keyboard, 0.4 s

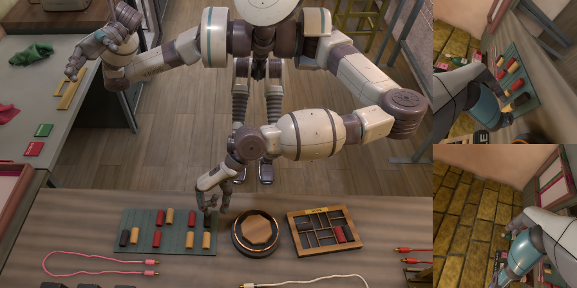R -369 526 724, 28 -15 -95, -89 32 -32, 119, tips 21 -14 152, 30 130 154, 6 130 155. L -43 889 443, 6 89 -46, 99 1 14, 14, tips 22 -34 153, 23 -82 155, 9 -54 92. Base. Camera 981, -3 78 62, 100 4 0

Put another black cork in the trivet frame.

L> a20 f17 w2 e8 x1
